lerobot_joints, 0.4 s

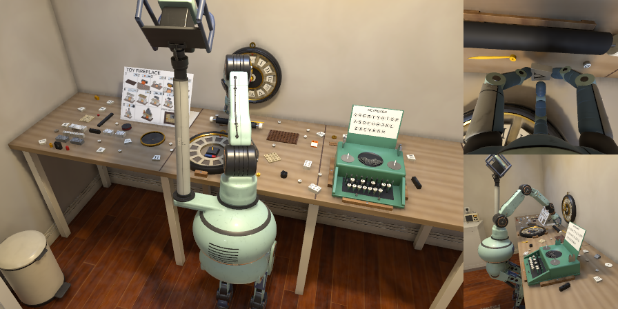R joints -20 33 89 -25 24 -24, 605 199 851, 45 4 -89, 38 90 23, 25, tips 0 -24 146, 21 15 146, -10 6 141. Torso joints 183. Base. Camera -1066 -276 1858, 77 23 -60, 27 -96 -2
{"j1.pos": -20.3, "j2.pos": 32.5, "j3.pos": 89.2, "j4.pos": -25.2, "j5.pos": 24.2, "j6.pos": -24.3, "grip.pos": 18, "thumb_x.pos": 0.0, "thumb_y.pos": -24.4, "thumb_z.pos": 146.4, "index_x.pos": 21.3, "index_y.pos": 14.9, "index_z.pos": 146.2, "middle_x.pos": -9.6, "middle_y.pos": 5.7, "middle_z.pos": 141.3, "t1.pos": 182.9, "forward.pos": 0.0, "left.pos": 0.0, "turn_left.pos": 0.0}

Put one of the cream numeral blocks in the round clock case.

{"j1.pos": -21.2, "j2.pos": 26.3, "j3.pos": 98.6, "j4.pos": -41.4, "j5.pos": 30.0, "j6.pos": 11.3, "grip.pos": 7, "thumb_x.pos": 0.0, "thumb_y.pos": -14.5, "thumb_z.pos": 142.9, "index_x.pos": 11.9, "index_y.pos": 2.5, "index_z.pos": 140.8, "middle_x.pos": -9.8, "middle_y.pos": 5.7, "middle_z.pos": 141.7, "t1.pos": 182.9, "forward.pos": -0.2, "left.pos": -0.1, "turn_left.pos": 0.0}
